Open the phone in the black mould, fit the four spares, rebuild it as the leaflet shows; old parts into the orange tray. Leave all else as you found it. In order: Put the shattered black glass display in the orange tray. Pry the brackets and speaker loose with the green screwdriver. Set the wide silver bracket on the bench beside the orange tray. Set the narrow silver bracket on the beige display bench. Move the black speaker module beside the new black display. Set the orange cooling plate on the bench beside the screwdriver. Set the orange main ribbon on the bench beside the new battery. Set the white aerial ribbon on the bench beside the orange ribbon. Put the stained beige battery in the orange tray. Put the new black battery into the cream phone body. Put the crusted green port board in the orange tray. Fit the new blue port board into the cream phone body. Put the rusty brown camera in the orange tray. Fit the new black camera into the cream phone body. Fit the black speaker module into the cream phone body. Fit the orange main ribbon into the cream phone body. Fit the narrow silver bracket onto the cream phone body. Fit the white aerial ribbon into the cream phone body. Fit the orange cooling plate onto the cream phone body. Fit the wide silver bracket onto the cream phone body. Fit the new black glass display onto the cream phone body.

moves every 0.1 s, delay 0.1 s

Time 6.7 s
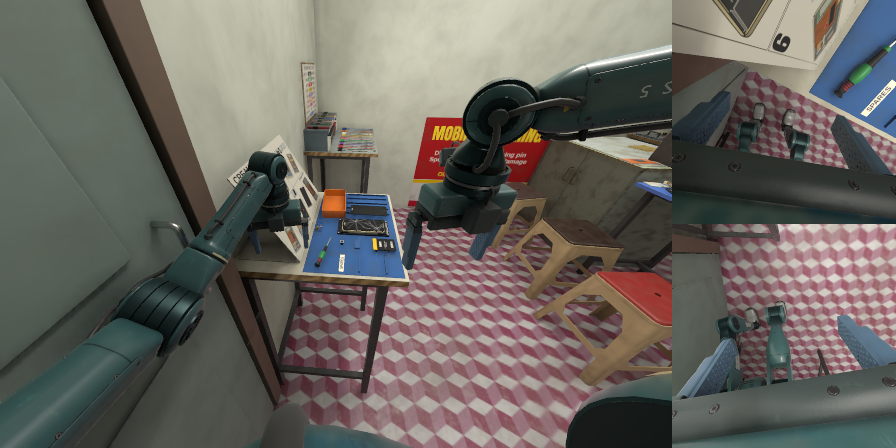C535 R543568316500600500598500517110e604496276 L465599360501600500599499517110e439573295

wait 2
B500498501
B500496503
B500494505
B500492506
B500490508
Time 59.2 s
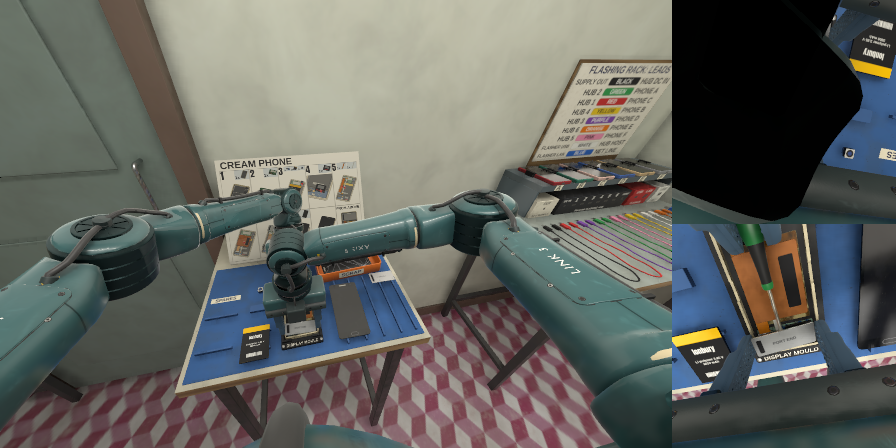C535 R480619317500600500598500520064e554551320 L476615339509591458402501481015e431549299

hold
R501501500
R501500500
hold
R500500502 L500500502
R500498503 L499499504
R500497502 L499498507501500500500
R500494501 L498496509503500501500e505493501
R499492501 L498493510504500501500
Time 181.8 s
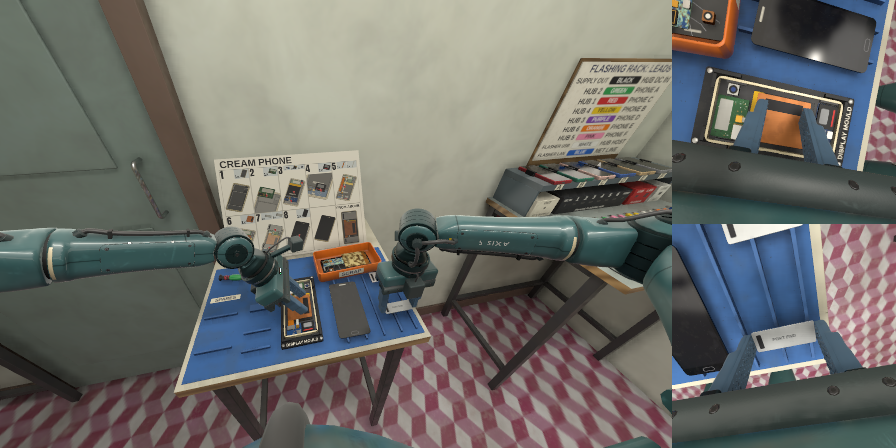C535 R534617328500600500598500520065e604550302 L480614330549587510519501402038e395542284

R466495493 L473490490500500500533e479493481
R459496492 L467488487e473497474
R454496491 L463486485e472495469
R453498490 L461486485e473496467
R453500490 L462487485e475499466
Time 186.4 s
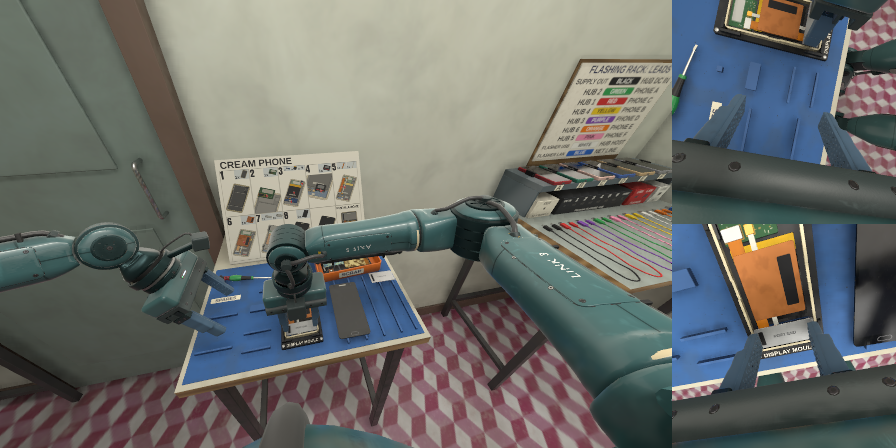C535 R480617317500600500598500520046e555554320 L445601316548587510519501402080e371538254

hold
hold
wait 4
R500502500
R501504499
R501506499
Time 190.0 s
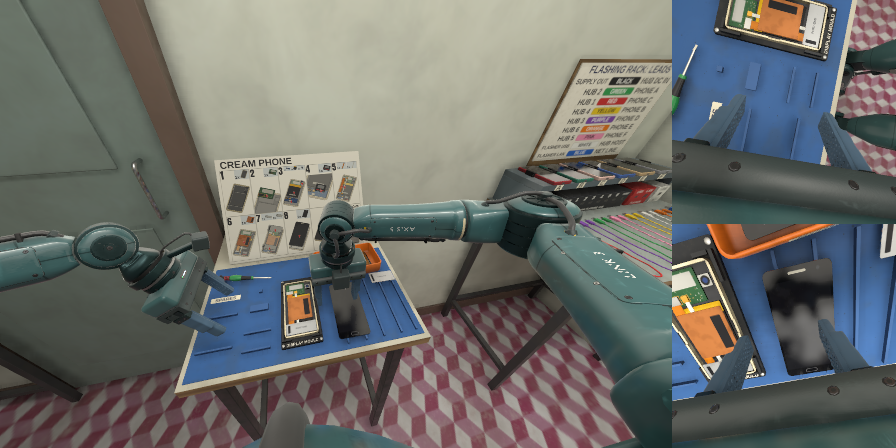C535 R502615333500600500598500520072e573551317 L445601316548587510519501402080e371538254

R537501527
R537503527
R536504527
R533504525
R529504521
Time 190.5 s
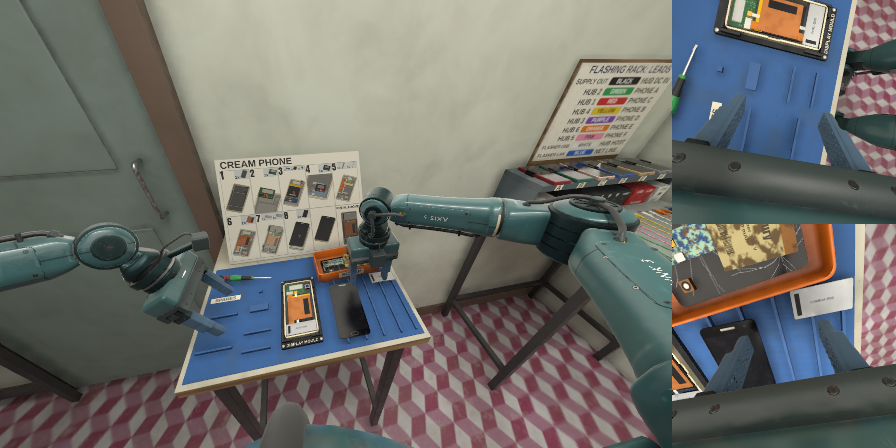C535 R522616348501600500598500520072e587551313 L445601316548587510519501402080e371538254

R522503516
R515502512
R508501507
hold
hold
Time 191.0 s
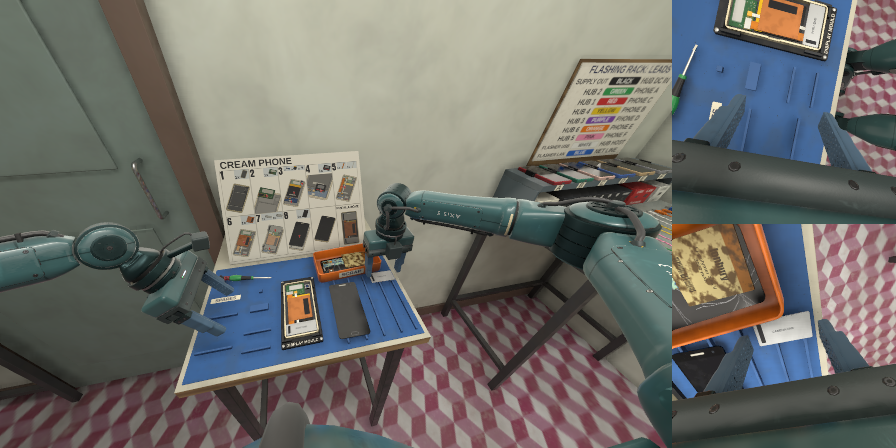C535 R531617354501600500598499520072e591551311 L445601316548587510519501402080e371538254

hold
R499505499500501500500
R499509499501501501500
R499509499501501501500
R500506500
R500505500
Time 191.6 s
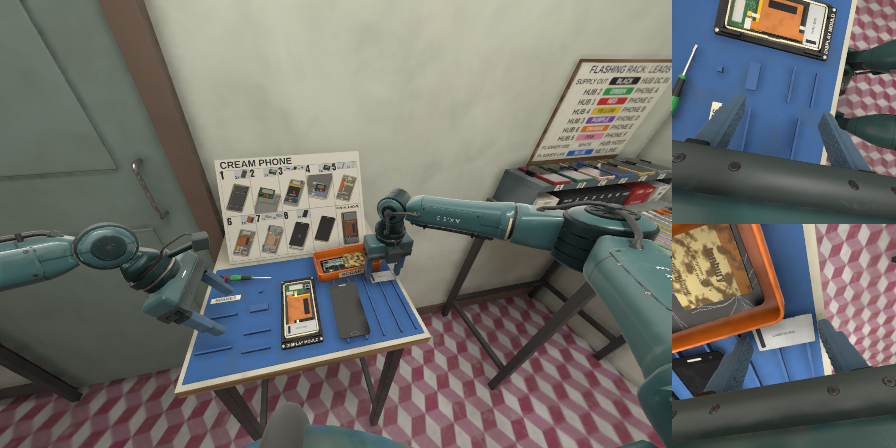C535 R531620354500600501598500519072e591553310 L445601316548587510519501402080e371538254

R500504500
R500503500
R500501500
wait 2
R500500500500500500491
hold
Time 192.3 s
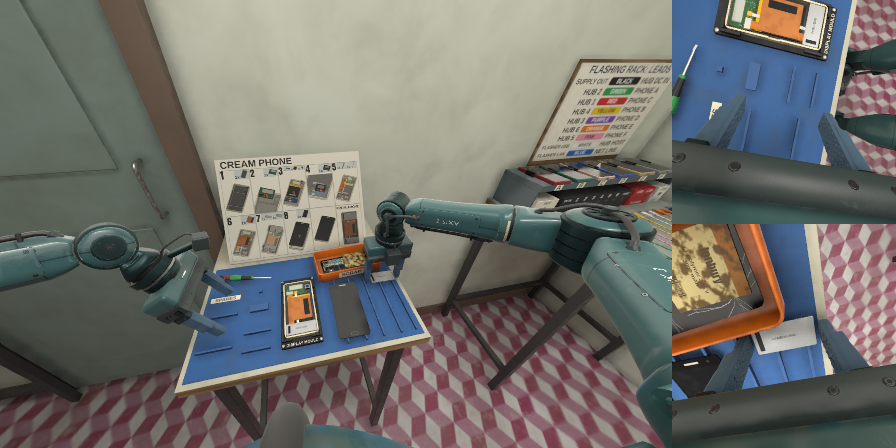C535 R531621354500600501598500519072e591553310 L445601316548587510519501402080e371538254

hold
hold
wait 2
R500498500
R500494500
R500491500
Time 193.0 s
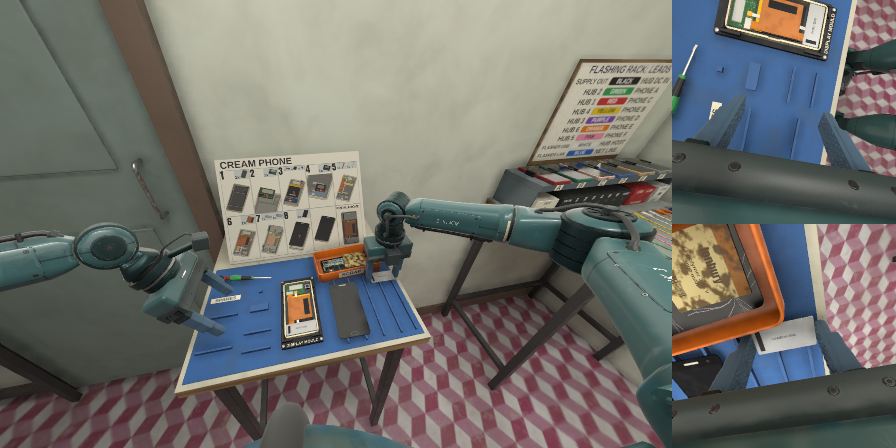C535 R531621354500600501598500519065e591553310 L445601316548587510519501402080e371538254

R500491500
R500494500
hold
hold
hold
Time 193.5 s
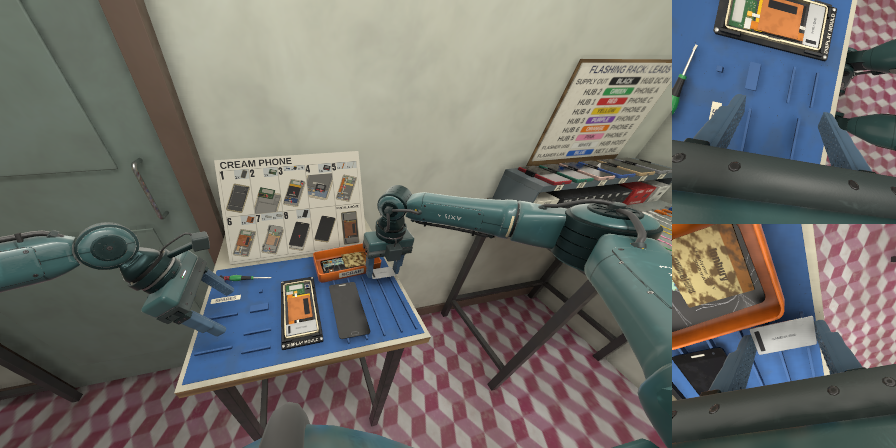C535 R531618354500600501598500519065e592552310 L445601316548587510519501402080e371538254

R498492500
R495485499
R485484497
R473487495
R463490493
R457493492
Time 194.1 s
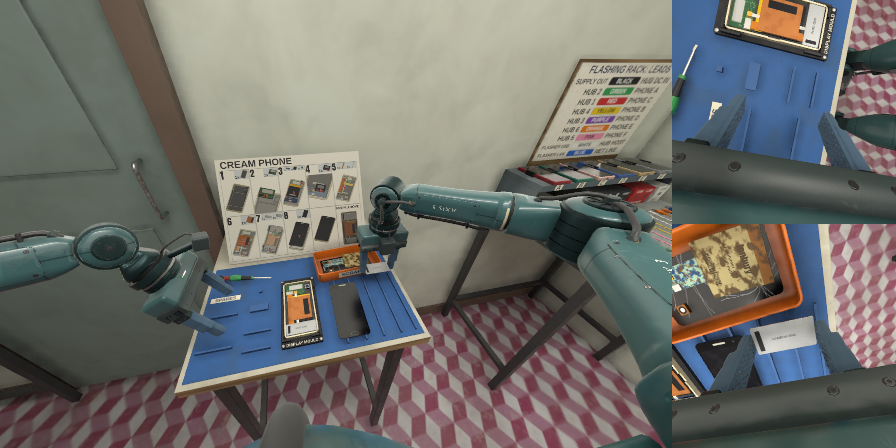C535 R525612353500600501598500519065e588550312 L445601316548587510519501402080e371538254

R455496491
R455498491500499500500e464498511
R455500491e461497510
R455502491
R455505491500500500500
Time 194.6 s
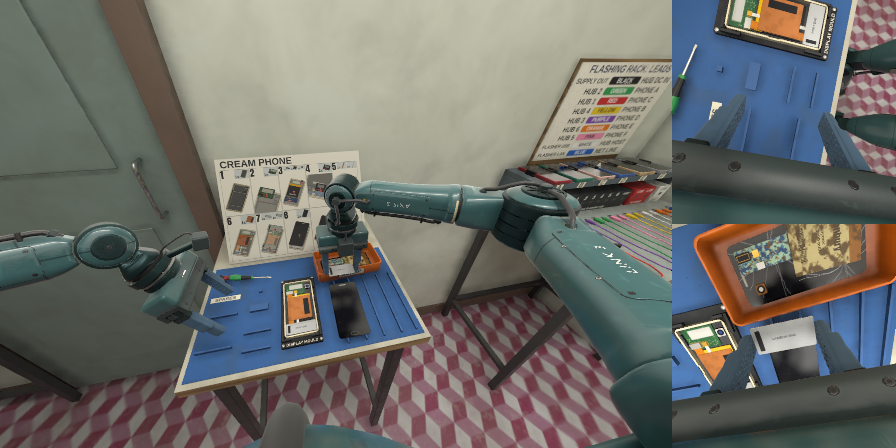C535 R500609348500600501598500520065e569548319 L445601316548587510519501402080e371537254

R456508491
R460510492500499500500
R466510493
R478512496
R489513498
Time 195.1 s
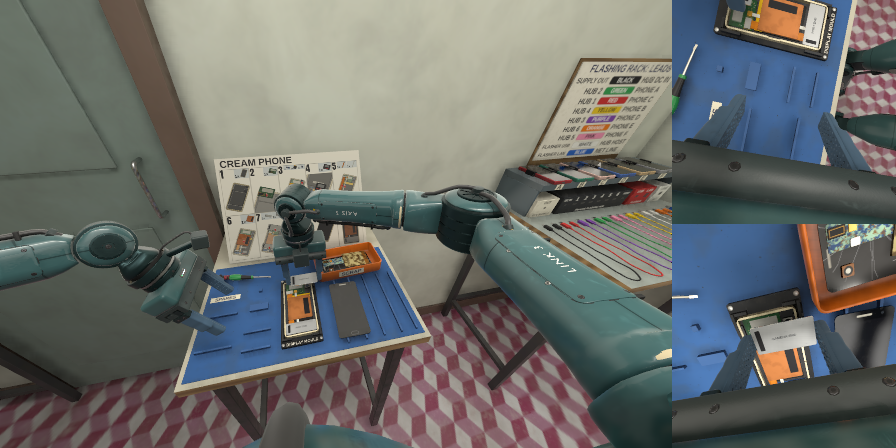C535 R478613344501600500598499520065e548551320 L445601316548587510519501402080e371537254

R497509500
hold
R500500500
hold
hold
R500503500
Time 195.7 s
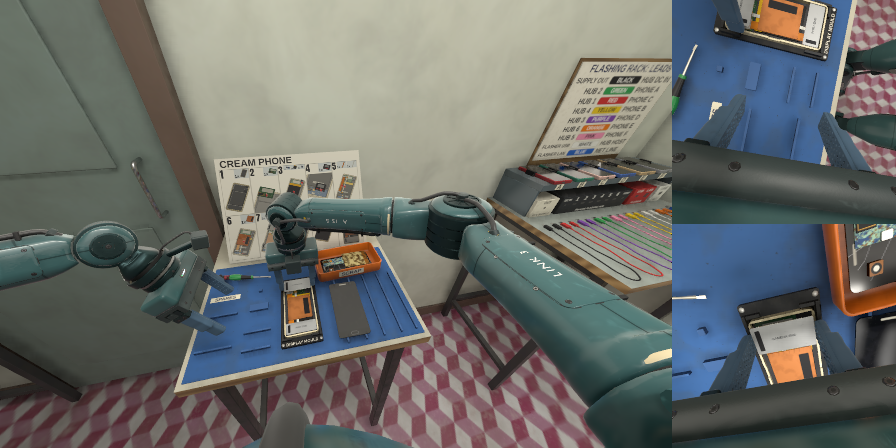C535 R475617343500600501598500520065e546552319 L445601316548587510519501402080e371537254

R500505500
R500505500
R500504500
hold
hold
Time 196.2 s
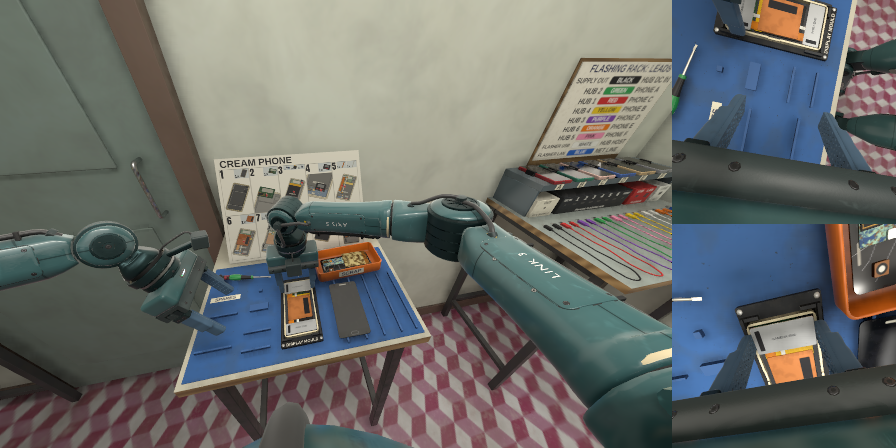C535 R475619343500600501598500520065e545554319 L445601316548587510519501402080e371537254

R500501500499500500506
hold
R500501500500500500500
hold
hold
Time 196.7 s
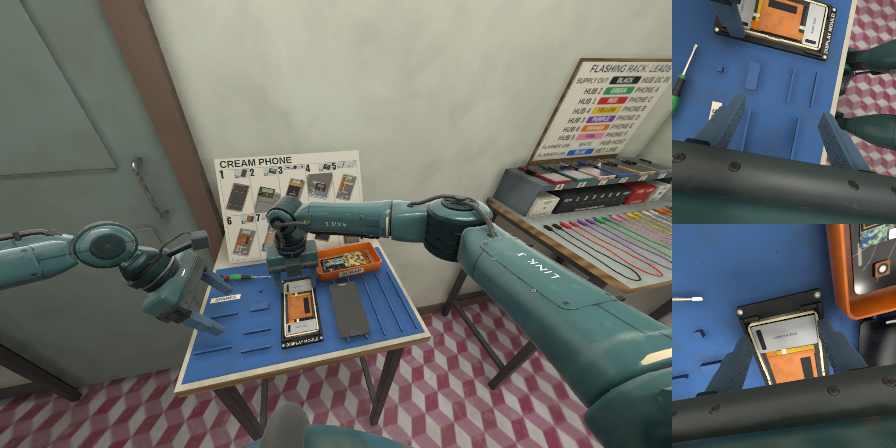C535 R475619343500600500598500521071e545554319 L445601316548587510519501402080e371537254

hold
R500500500
R500499500
R500497500
R500495501
R500495501
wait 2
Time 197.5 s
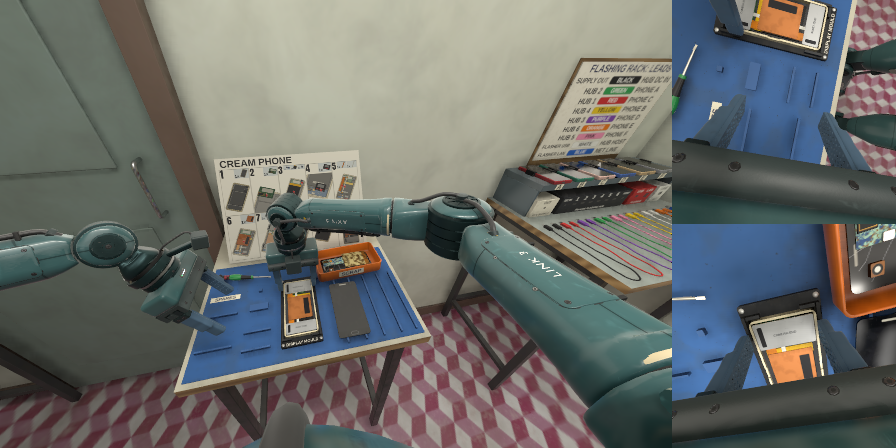C535 R475617344500600500598500520071e545553319 L445601316548587510519501402080e371537254

hold
R500500499500500500464
hold
R500500500
hold
hold
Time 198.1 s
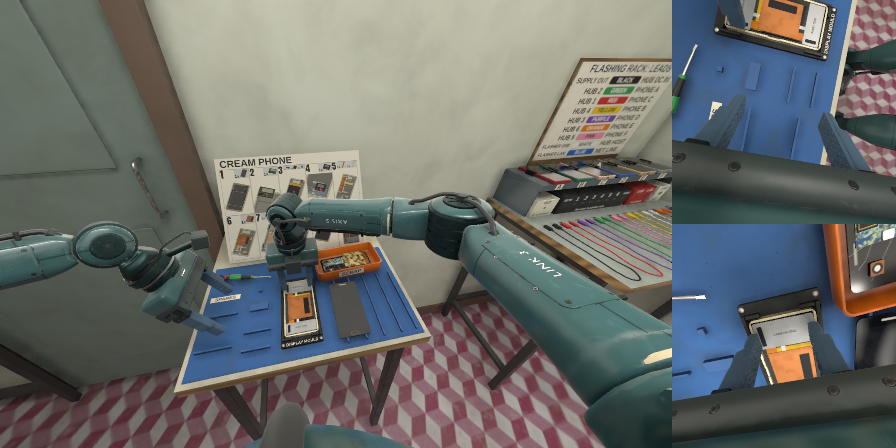C535 R475617343500600500598500520047e546553319 L445601316548587510519501402080e371537254

hold
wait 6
R500501500
R500504500
R501507500
R502507500
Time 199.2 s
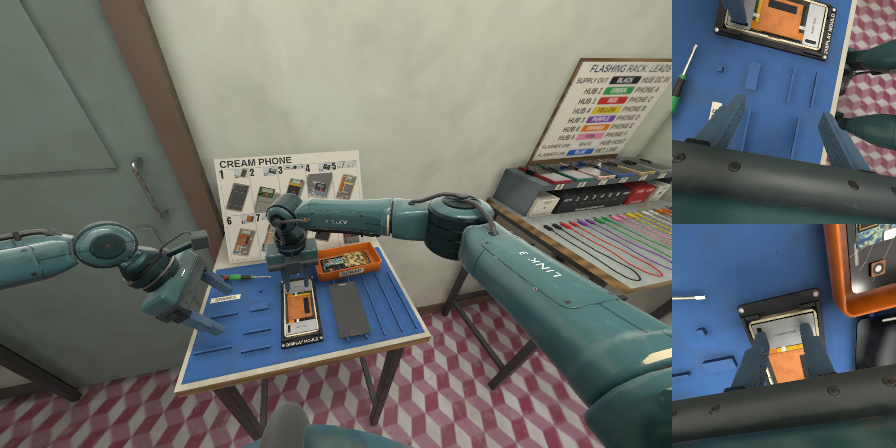C535 R475618343500600500598500520035e545553319 L445601316548587510519501402080e371537254

R502507500
R502510500
R503513500
R504516499
R504518499
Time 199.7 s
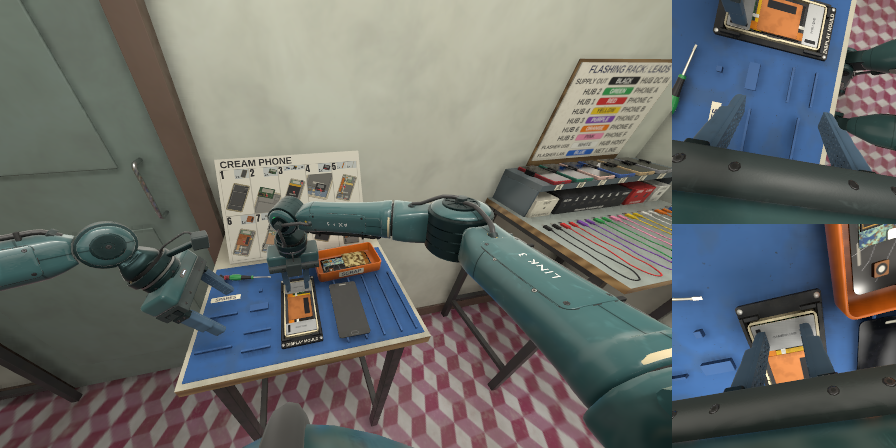C535 R475619344499600501598500521035e546554320 L445601316548587510519501402080e371538255

R504519499
hold
R504518499
R504514499
R502509500
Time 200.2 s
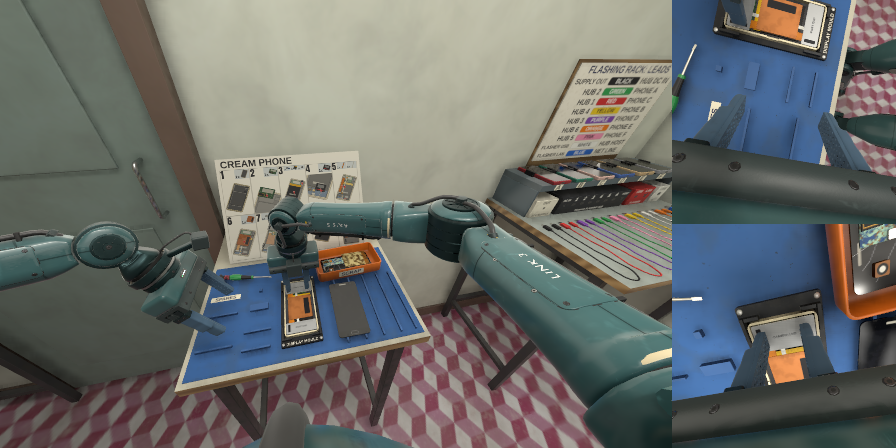C535 R475619344499600501598500521035e546554320 L445601316548587510519501402080e371538255

R501503500
R501497500
R500494500
hold
hold
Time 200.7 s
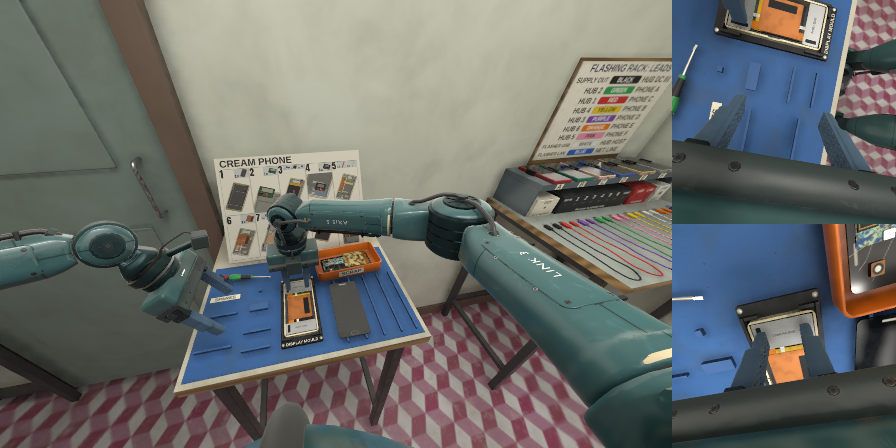C535 R475617343500600500598500520035e546553319 L445601316548587510519501402080e371537254

hold
R502492499500500500540
R506485498500500500540
R519488493500500500540
R532496488
R541502484
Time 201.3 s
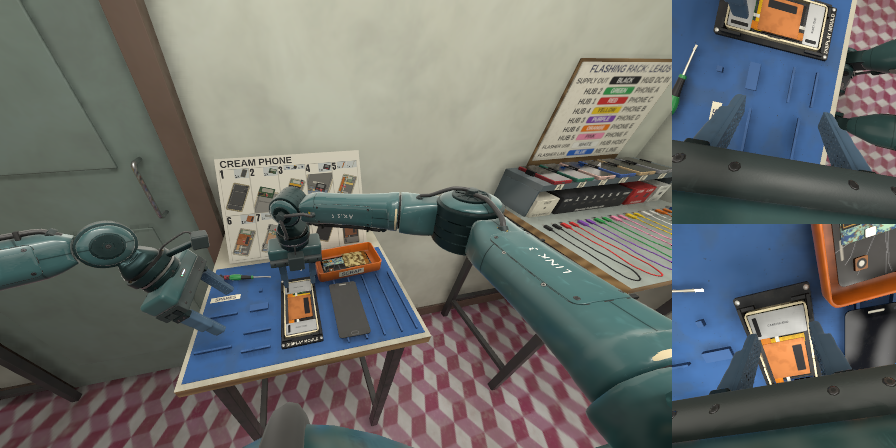C535 R479613342500600500598500520058e550551320 L445601316548587510519501402080e371537254

R544506483500501500500
R543508483
R539507484
R530506488
R521504492
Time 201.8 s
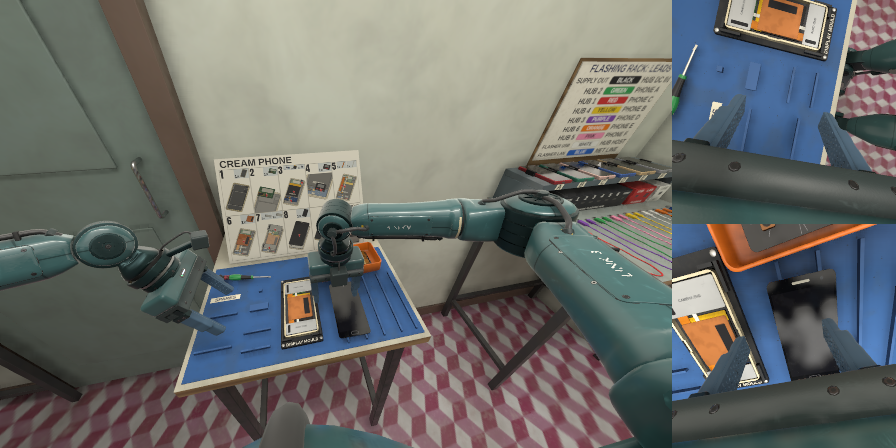C535 R501615333500600501598500520080e574551317 L445601316548587510519501402080e371537254

R511502496
hold
hold
R499505499
R499509498500501500500
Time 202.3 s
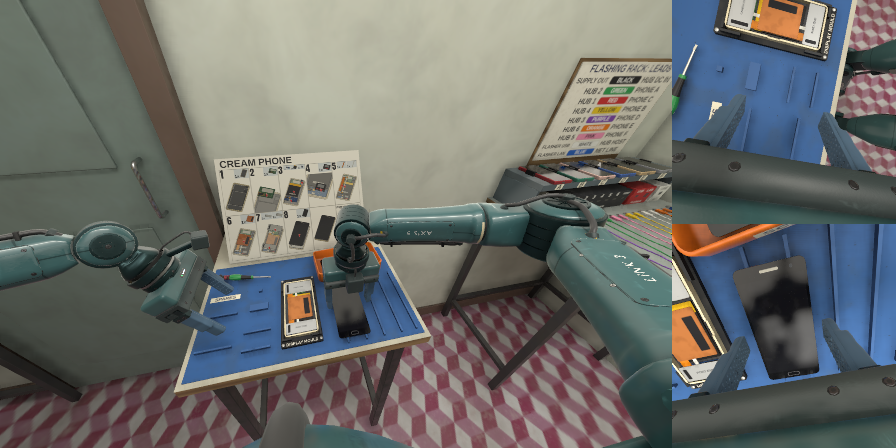C535 R507616331500600500598500520080e580551316 L445601316548587510519501402080e371537254

R499509499
R500506499500501500500
R500505500
R500504500
hold
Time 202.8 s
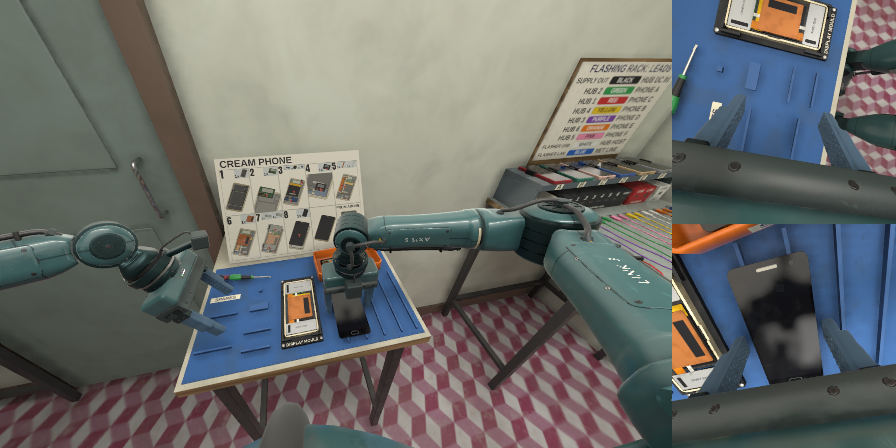C535 R507620330500600500598500518080e579553315 L445601316548587510519501402080e371537254

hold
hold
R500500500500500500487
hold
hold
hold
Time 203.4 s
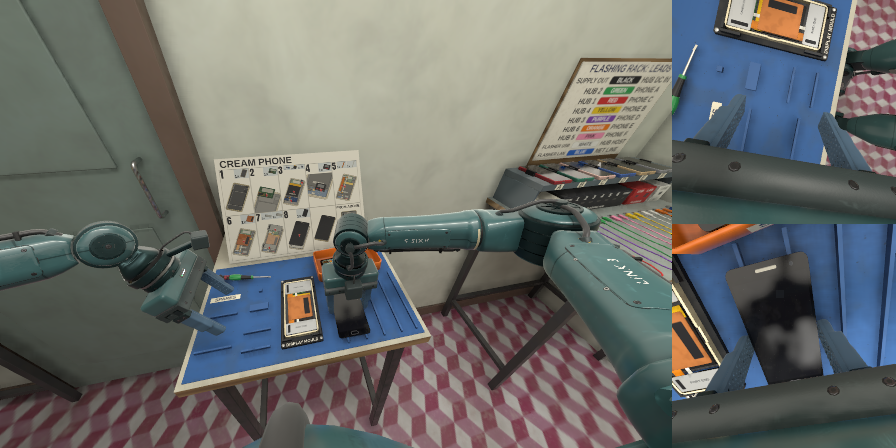C535 R507621330500600500598500518070e579554315 L445601316548587510519501402080e371537254

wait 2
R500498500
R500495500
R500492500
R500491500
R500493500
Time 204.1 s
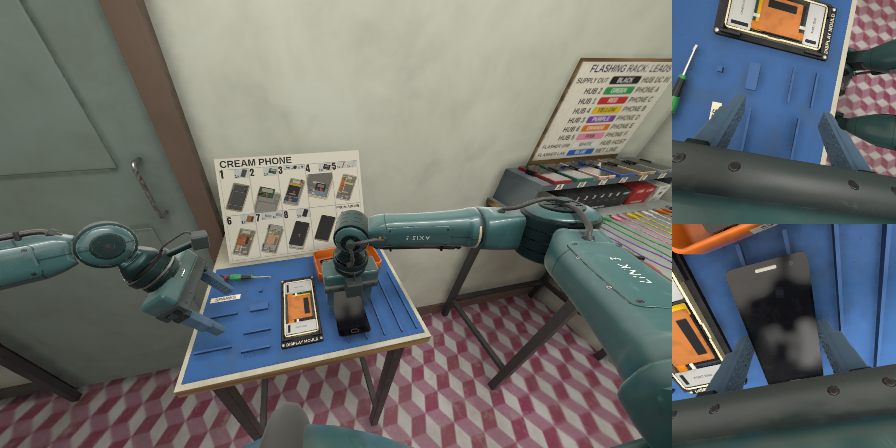C535 R506618330500600500598500518070e580553315 L445601316548587510519501402080e371537254

R500497500500500500507
hold
hold
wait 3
R500499500500500500513
R500497500
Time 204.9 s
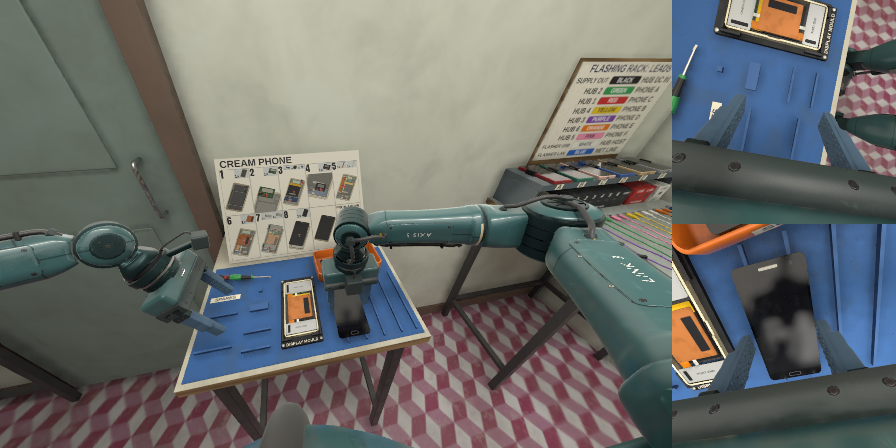C535 R506617330500600500598500518067e580552316 L445601316548587510519501402080e371537254

hold
hold
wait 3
R500505500
R500509500
R500509500500501501500
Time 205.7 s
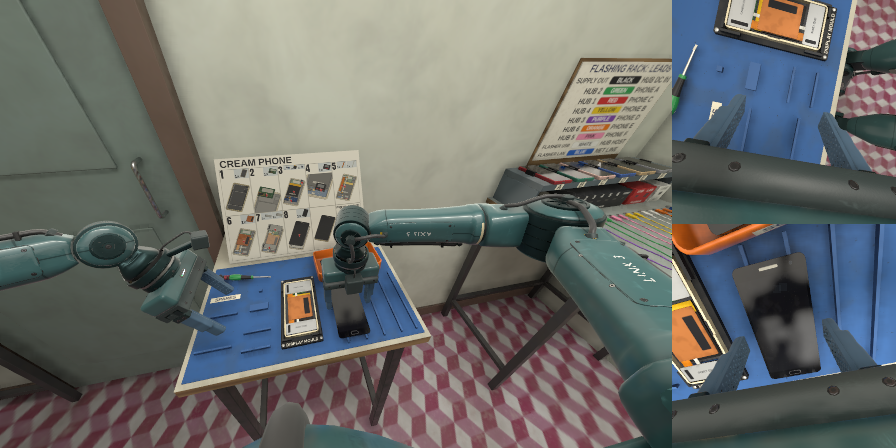C535 R507617330500600500598500518080e580552316 L445601316548587510519501402080e371537254

R500506500
R500505500500500500500
R500504500
hold
hold
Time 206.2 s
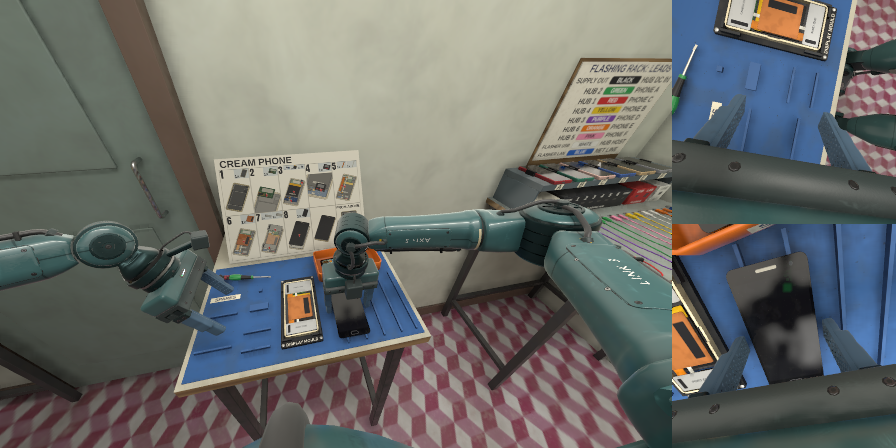C535 R506620330499600500598501518080e580554315 L445601316548587510519501402080e371537254

hold
R500500500500500500487
hold
hold
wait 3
R500498500
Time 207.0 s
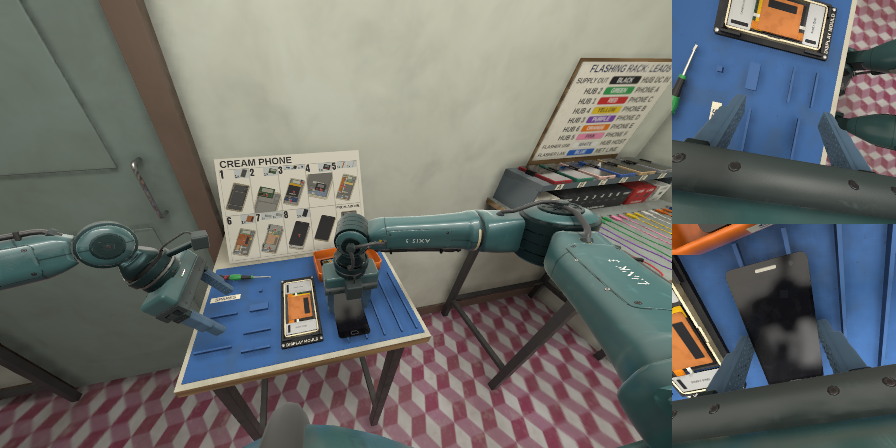C535 R506621330499600500598501518070e580554315 L445601316548587510519501402080e371537254

R500495500
R500492500
R500491500
R500493500
hold
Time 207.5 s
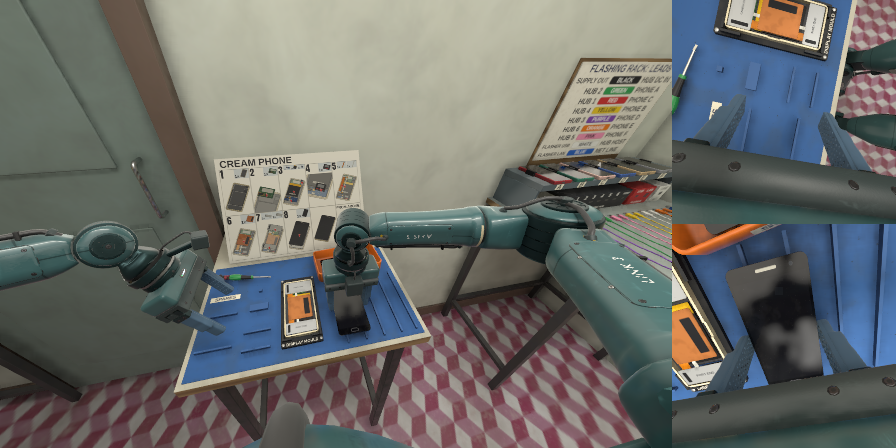C535 R506617330499600500598501518070e580552315 L445601316548587510519501402080e371537254

hold
hold
R494496500
R486493500
R477489501
R471487501500499500500
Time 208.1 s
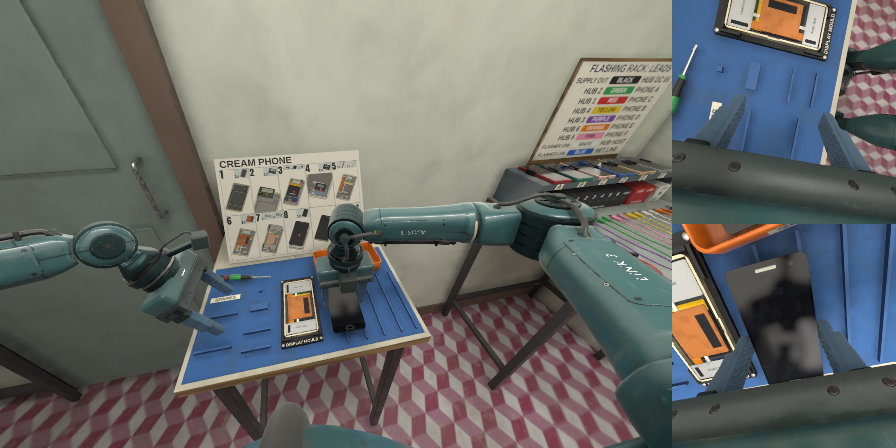C535 R502615330499600500598501518070e577552316 L445601316548587510519501402080e371537254

R464490501
R459495501500499500500
R460502501500499500500
R467508500
R478512500
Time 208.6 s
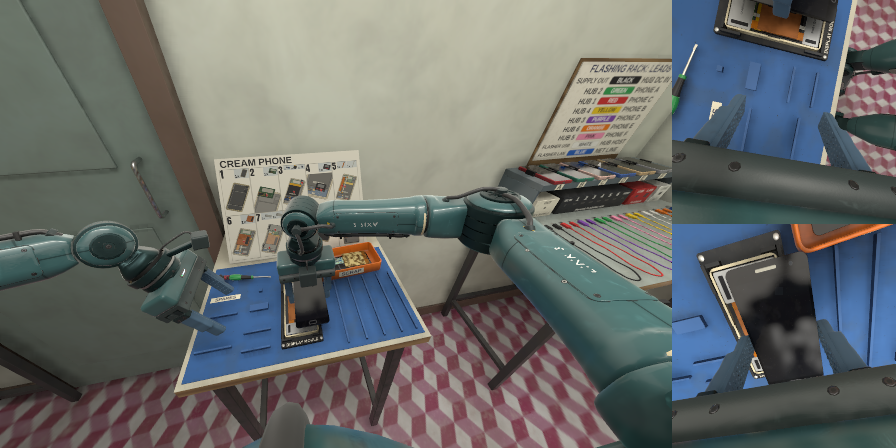C535 R483612331500600500598500519070e559551320 L445601316548587510519501402080e371537254

R488512500
R496508500500499500500
hold
hold
R500500500
hold
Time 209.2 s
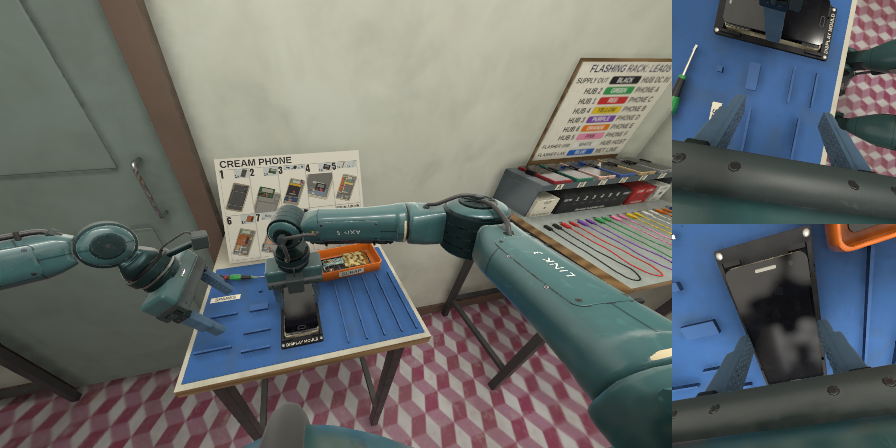C535 R478617331500600500598500520070e552553320 L445601316548587510519501402080e371537254

R500501500500501499500
R500503500501501498500
R500503500
R500503500
R500503500
R500502500
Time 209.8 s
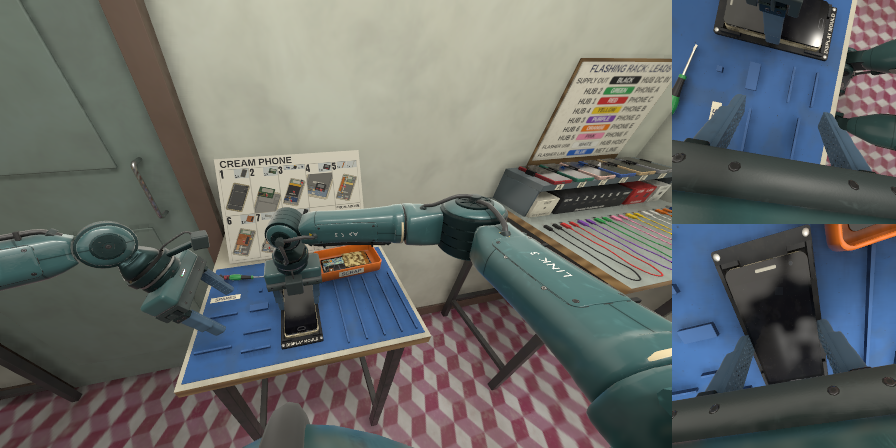C535 R478618331502600501598498519070e551554319 L445601316548587510519501402080e371537254

R500501500
hold
hold
R500501500500500500506
hold
hold
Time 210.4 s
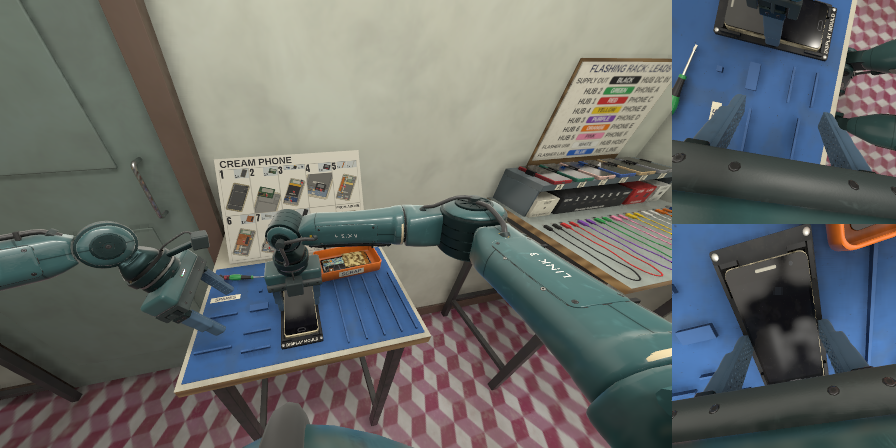C535 R478618331501600501598498519075e551554319 L445601316548587510519501402080e371537254

R500500500
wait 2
R500499500
R500497500
R500496500
R500496500
R500496500
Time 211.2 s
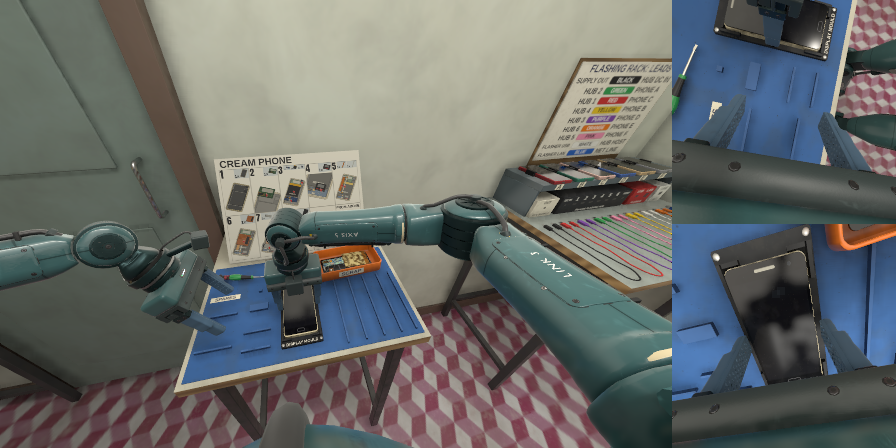C535 R478618331501600501598498519076e551553320 L445601316548587510519501402080e371537254

hold
hold
hold
R500501500500500500465
hold
hold
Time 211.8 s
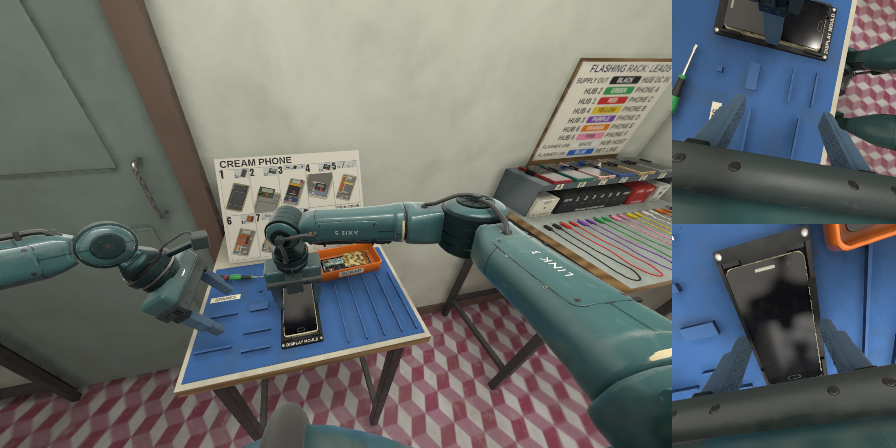C535 R478617331501600501598498519074e551553320 L445601316548587510519501402080e371537254

hold
hold
hold
hold
hold
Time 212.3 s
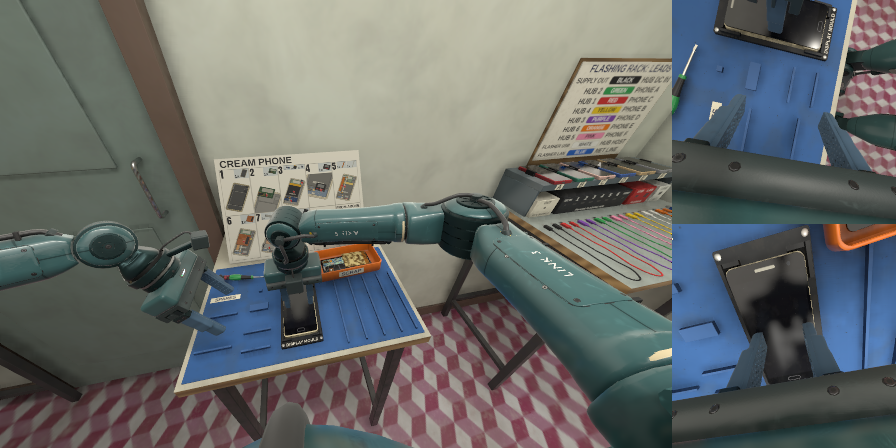C535 R478617331501600501598498519041e551553320 L445601316548587510519501402080e371537254

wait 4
R500501500
R500503500499499501500
R500506500
R501507500
R502508499
R502511499
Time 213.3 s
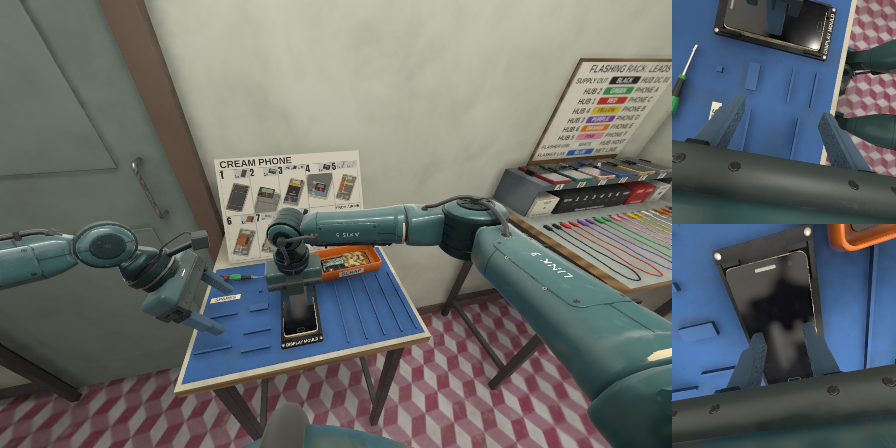C535 R478618331500600500598500520041e551554320 L445601316548587510519501402080e371537254

R503513499
R503515499
R503515499
hold
R502512500
R502508500
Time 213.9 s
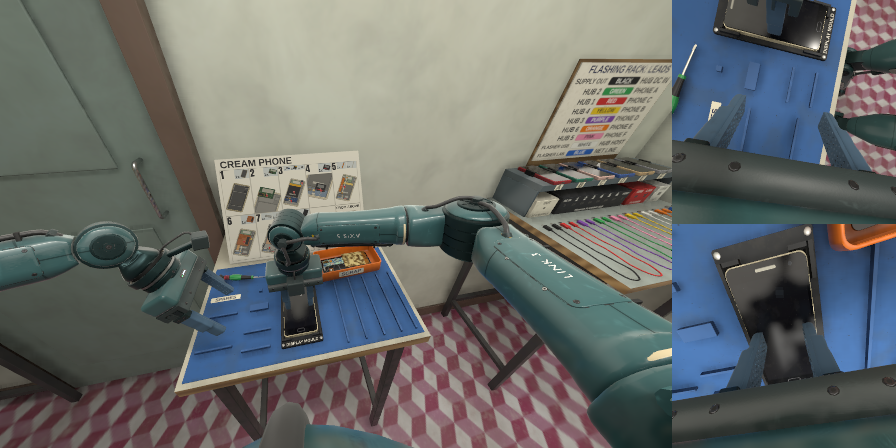C535 R478618331500600501598500520041e552554320 L445601316548587510519501402080e371538255

R501503500
R500497500
R500495500
hold
R500498500
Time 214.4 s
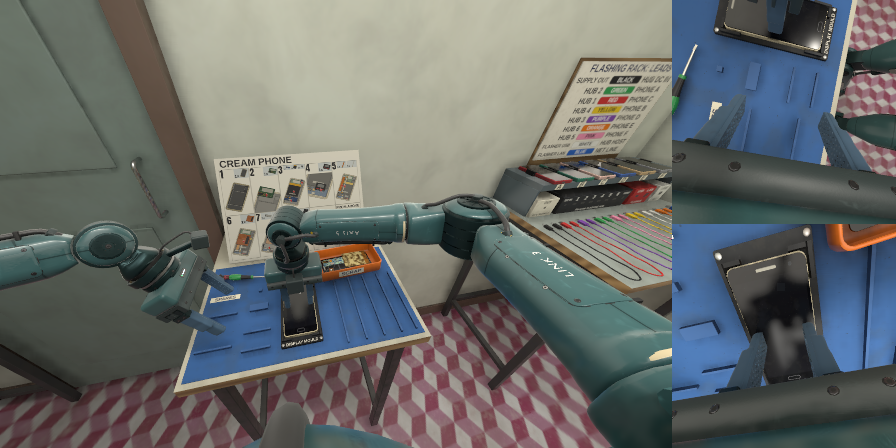C535 R478617331501600500598499520041e551553320 L445601316548587510519501402080e371537254

hold
hold
R507496501500500501540
R515491502
R525485503
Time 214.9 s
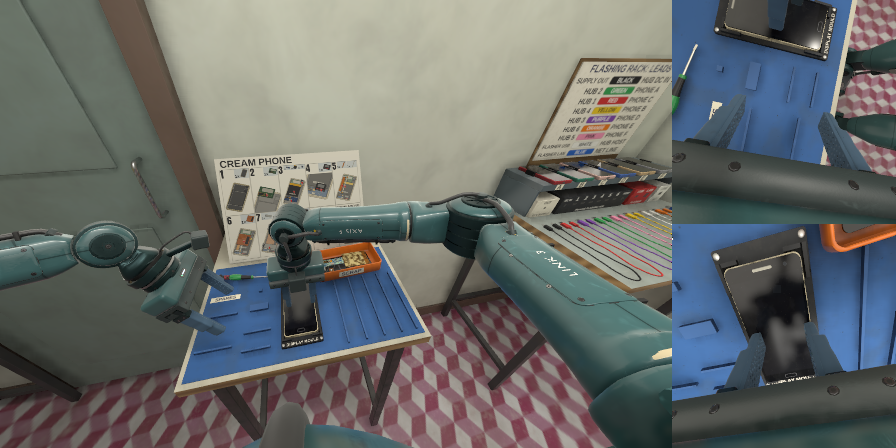C535 R480615331500600500598500520048e553553320 L445601316548587510519501402080e371537254

R533481504
R538477505
R541475506
R540477505
R535479504
